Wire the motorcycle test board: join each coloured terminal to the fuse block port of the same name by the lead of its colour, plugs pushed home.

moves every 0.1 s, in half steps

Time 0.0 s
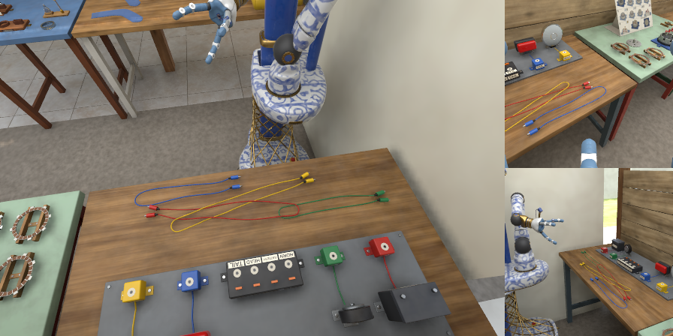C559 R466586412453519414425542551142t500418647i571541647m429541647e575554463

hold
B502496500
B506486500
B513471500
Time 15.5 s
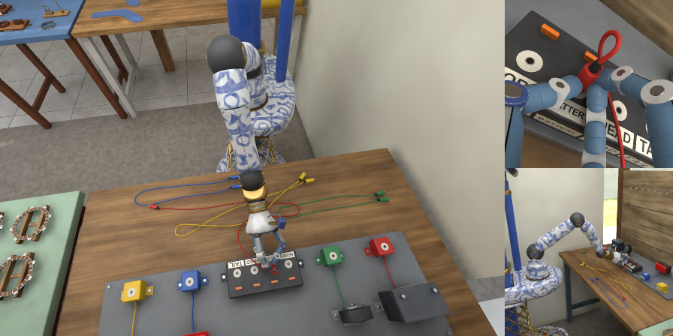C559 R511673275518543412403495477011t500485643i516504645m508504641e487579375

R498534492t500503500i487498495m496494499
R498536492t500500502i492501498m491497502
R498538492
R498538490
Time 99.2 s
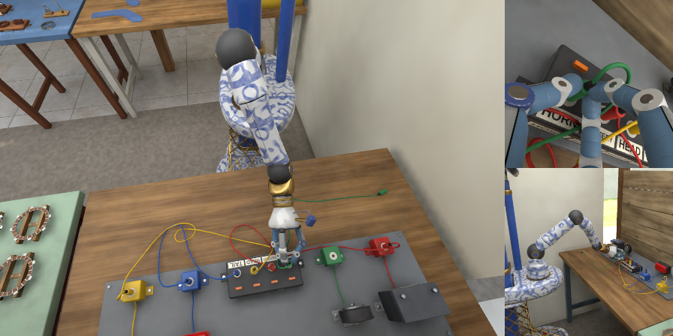C559 R524667277507546412403483484005t500485646i504506644m494507646e492576376

Rt500532477i469479467m534477463
Rt500532478
R498508498
R498516498
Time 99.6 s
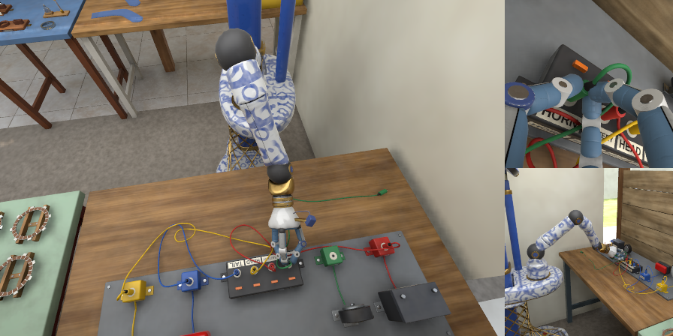C559 R524668276507546411403483484004t500485646i504506644m494507646e492576376

R498526500
R498532500
R496536498
R496536498m533477464
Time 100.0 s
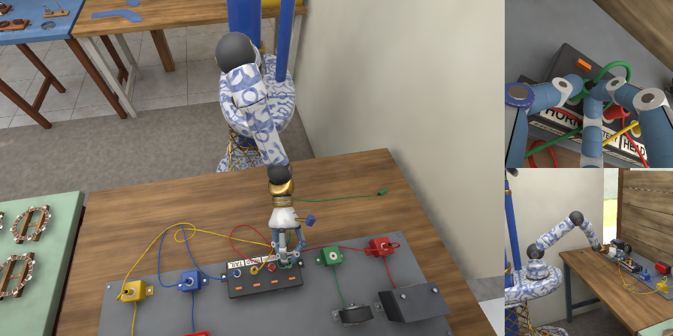C559 R525669277507544411403483484005t500485645i506506644m496507645e492578375

hold
hold
hold
R494514496t500528481i470480471m529479469
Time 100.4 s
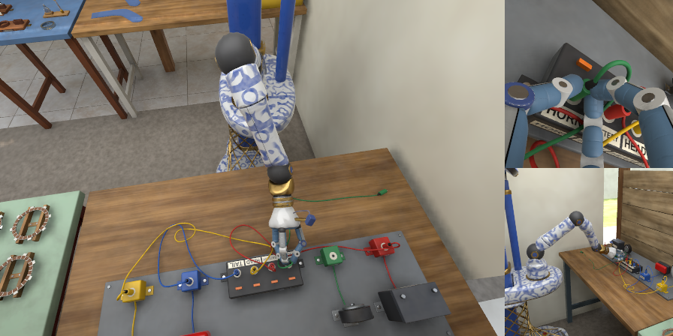C559 R525669277507544411403483484005t500485645i506506644m496507645e492578375

R494500496t500515491i485488487m514488486
R494496496t500499499i505500500m494500499
R496498498t500493501i514505503m486504501
R496496506t500494501m486505502
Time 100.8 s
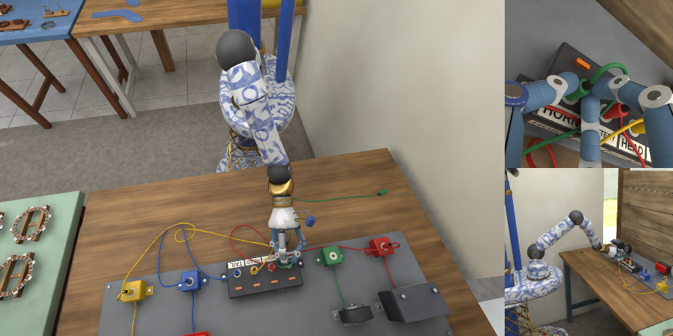C559 R524668277507547412403483484016t500480646i512508645m489508644e492576376

R497490518t500495501i513505503m486505503
R500472544504502494500t500498501i505502501m487504503
R507454568509502486500t500500501m489503502
R531442581517502473500t500501500i499500500m498501501
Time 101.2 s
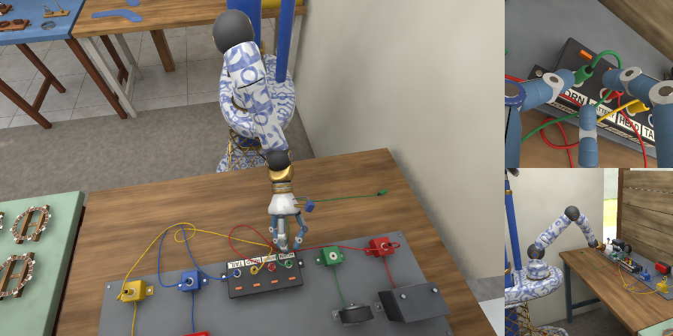C559 R525662287509550414402490484032t500477647i520511647m476512647e491569382

R555442582528502461500m503499500
R575446577536504455500m505499499
R583454571540506454500
R589464566544510454500
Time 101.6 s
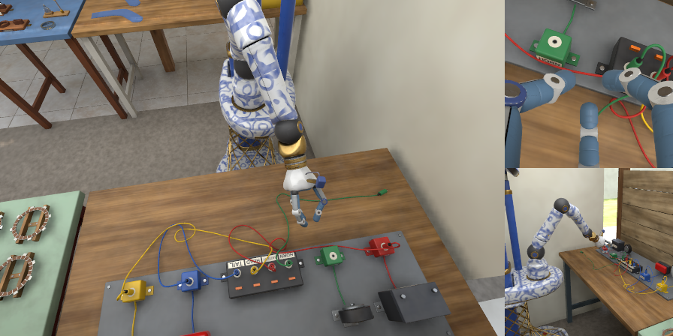C559 R538653301521562425403520489028t500478647i519511647m480512647e493557397

R590474558546512456500m501499500
R582478545540510462500
R567480533533508469500
R555484528529508475500
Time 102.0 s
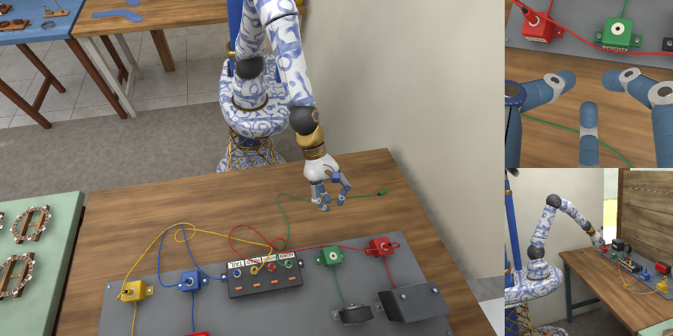C559 R556648312536574444413549508028t500478647i519511647m481511647e509552407

R559488530533512477500
R575492537545516474500
R590496542555518474500
R596500544557520476500
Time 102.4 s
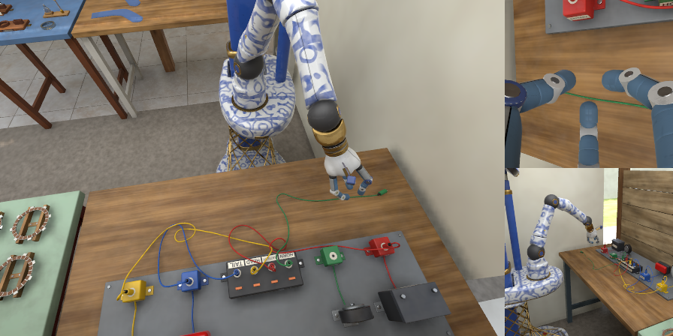C559 R573646320545582465425556536028t500478647i519511647m481511647e519554409

R598504542559520480500
R600512542559520484500
R600524540559522488500
R600536540556522494500
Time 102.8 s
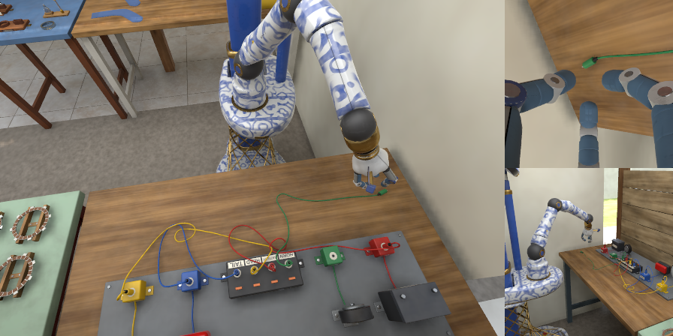C559 R591649329549586489437544564028t500478647i519511647m481511647e530561403

R595550534552520498500
R583572529548516502500
R561580520540514504500
R536572509530510503500
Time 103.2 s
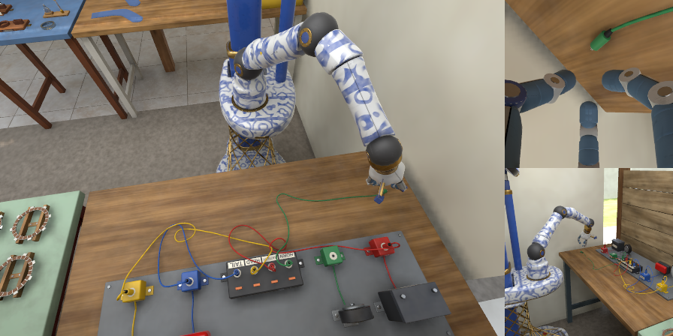C559 R610665336547587514447515583028t500478647i519511647m481511647e543576394

R516554505518508503500
R504532500
R500514500
hold
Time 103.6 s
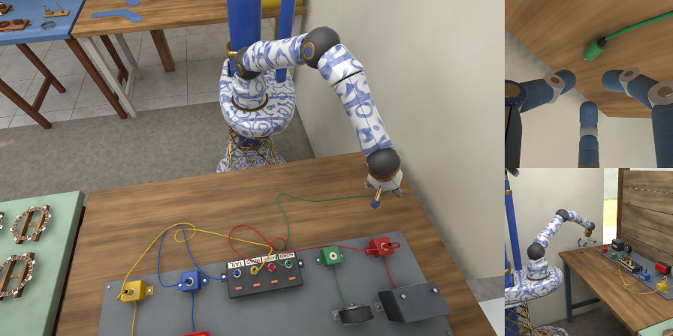C559 R611671336547586518449510585028t500478647i519511647m481511647e545583390

hold
R500500500
hold
R504506500
R512516500500498502500
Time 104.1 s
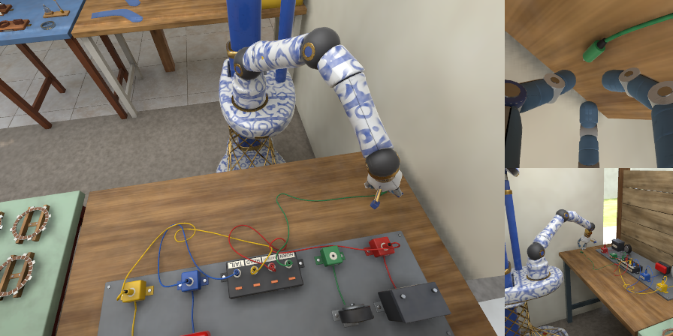C559 R611672336547586517449511585028t500478647i519511647m481511647e545583390

R516532501500496502500
R514548501498494504500
R508552500
R504544502498498502500
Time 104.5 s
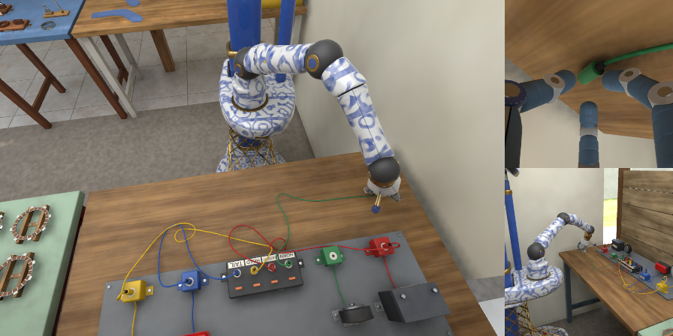C559 R614682336544588518446510583028t500478647i519511647m481511647e549589388

R502528502
R500518500
R500516500t500505500i498498501m504498500
R502518500
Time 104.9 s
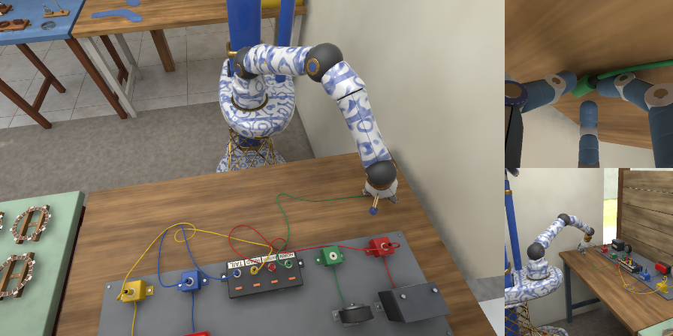C559 R613685336544588518446510583019t500480647i511508644m483510647e549591387

R504520502t500505500i501499502m504498500
R502520502t500501500i507502503m504498500
R502520502m504498500
Rm505497500
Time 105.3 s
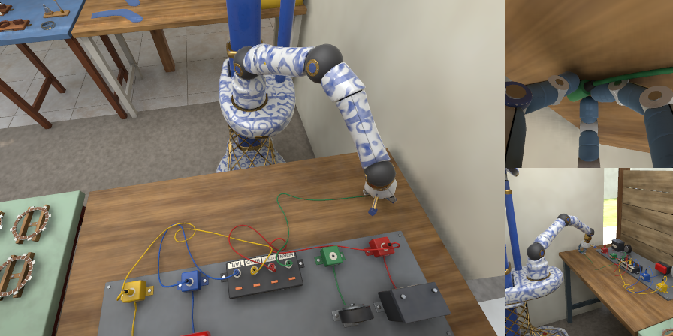C559 R614686336545588517445511583012t500482647i507507642m487508647e549592387

Rm505497500
Rm501499500
Rt500507497i503498502m508495495
Rt500513494i495494498m515491490
Rt500518491i490491494m520488486
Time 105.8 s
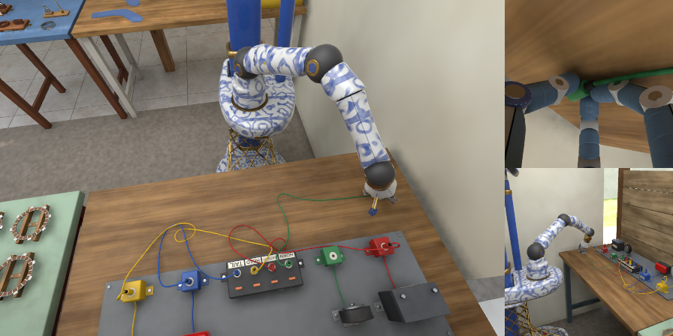C559 R614686336545588517446511583010t500482646i506507641m490506646e549592387

R502514504t500524487i483487487m526484479
R502504504t500532479i474482476m533479467
R500482504500498502500t500533478i474482474m533479466
R496444502492496502500
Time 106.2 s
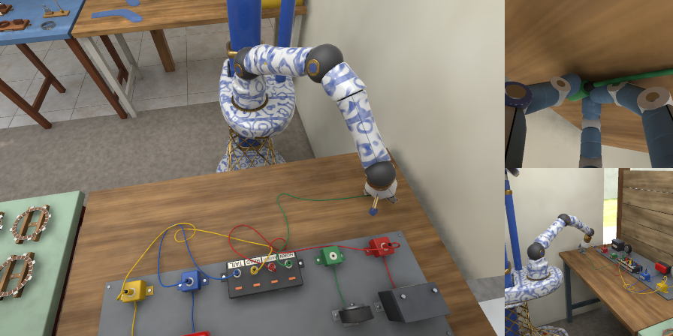C559 R614686336544588517445511583006t500483646i505507641m494506644e549591387

R484412495480492503500t500528483i478483480m528481473
R463402486468488505500t500523487i483486486m523483480e484420555
R443408476456482508500t500526484i480484482m526481475e476416561
R429422467449478512500t500525486i481485484m525482478
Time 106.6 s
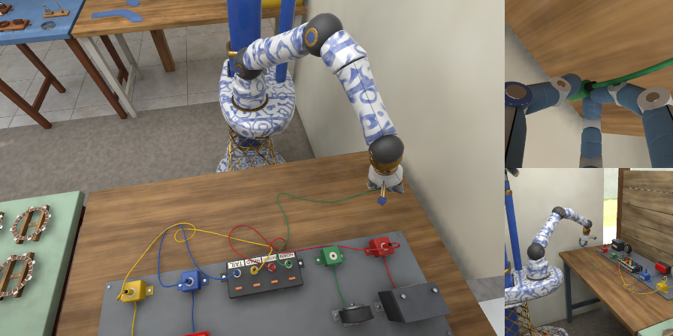C559 R609669334542591505440524576006t500484645i505507642m494507645e545576397

R422438461447474514500t500527483i478483480m528480473
R418452455445472518500t500530480i475481475m530479468
R416460453445472522500t500532479i474481474m532478466
R416468451445470524500
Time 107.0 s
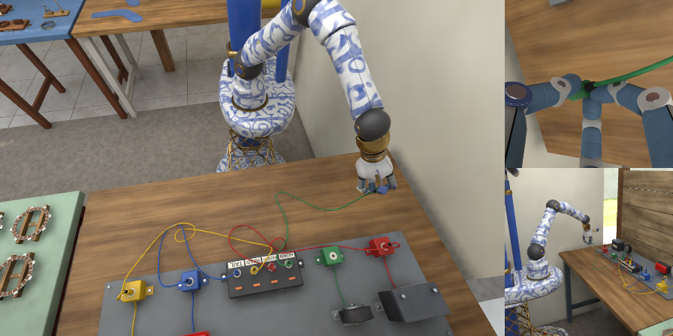C559 R590655323533591473422542546006t500484645i505507642m494507645e538563407

R414476447445468526500t500531479
R414484445445468530500
R416488441445468532500
R419494435447468532500
